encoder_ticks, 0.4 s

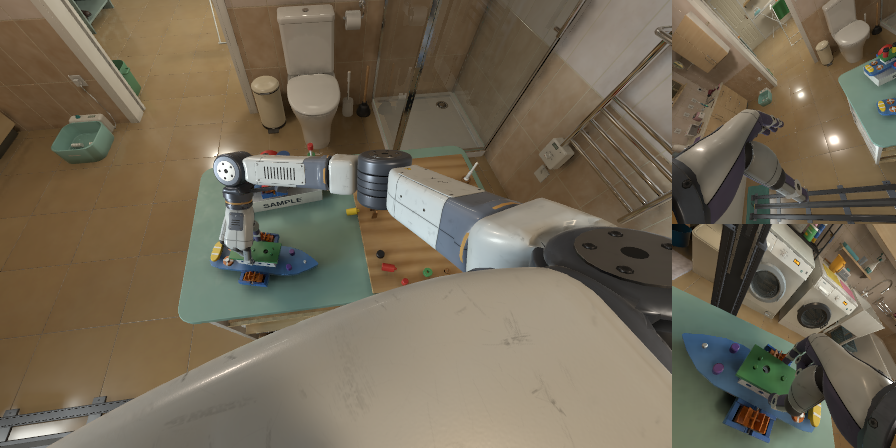R joints 58 4 -79 60 96 -87 -99, 450 62 87, -2 0 -100, -87 48 2, 33, tips 14 13 124, 14 78 125, 7 45 62, -10 43 56, -22 42 51. L joints -49 78 99 113 94 -103 11, 338 506 532, 0 0 -100, -100 0 0, 96, tips 15 12 123, 21 -106 124, 4 -106 125, -13 -107 122, -28 -104 102. Torso joints 873. Base. Head -23 60. Camera 111 -26 707, 46 -19 -87, -39 -92 0
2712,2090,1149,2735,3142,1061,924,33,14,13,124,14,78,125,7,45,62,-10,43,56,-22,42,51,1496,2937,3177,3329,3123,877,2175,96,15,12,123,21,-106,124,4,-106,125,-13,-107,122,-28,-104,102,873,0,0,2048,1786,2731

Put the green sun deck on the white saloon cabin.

2712,2086,1134,2717,3153,1073,906,18,16,43,117,18,48,117,7,45,63,-10,43,56,-22,42,51,1495,2936,3176,3331,3123,879,2175,96,15,12,123,21,-106,124,4,-106,125,-13,-107,122,-28,-104,102,874,0,0,2048,1788,2731
